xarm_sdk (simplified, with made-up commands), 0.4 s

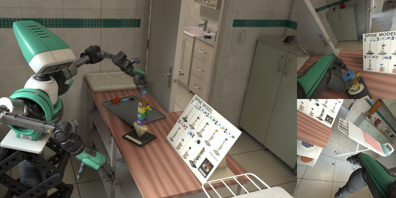R 370 -456 227, 0 0 -100, 100 0 0, 96, tips 15 -12 123, 21 106 124, 4 106 125, -13 107 122, -28 104 102. L 537 195 310, 28 -23 -93, -63 -77 0, 16, tips 15 -25 124, 15 -67 125, 7 -43 67, -10 -41 60, -22 -40 55. Base. Camera 495 -1348 958, 5 91 -41, 100 -2 7
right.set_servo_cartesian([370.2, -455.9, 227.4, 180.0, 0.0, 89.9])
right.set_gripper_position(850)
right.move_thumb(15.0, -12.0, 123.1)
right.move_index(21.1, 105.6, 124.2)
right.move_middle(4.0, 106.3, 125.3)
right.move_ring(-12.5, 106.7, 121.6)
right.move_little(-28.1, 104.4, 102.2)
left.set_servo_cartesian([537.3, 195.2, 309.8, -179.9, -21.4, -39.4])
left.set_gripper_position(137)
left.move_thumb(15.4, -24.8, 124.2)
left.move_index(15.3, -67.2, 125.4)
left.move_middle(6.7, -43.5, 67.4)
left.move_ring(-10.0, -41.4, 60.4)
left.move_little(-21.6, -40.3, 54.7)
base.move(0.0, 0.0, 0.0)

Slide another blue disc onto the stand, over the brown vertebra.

right.set_servo_cartesian([370.2, -456.0, 227.4, 180.0, 0.0, 89.9])
left.set_servo_cartesian([537.0, 195.5, 299.0, -180.0, -21.4, -39.3])
left.set_gripper_position(5)
left.move_thumb(15.6, -29.8, 123.3)
left.move_index(15.9, -62.1, 124.4)
left.move_middle(6.7, -43.5, 67.7)
left.move_little(-20.8, -40.3, 54.0)
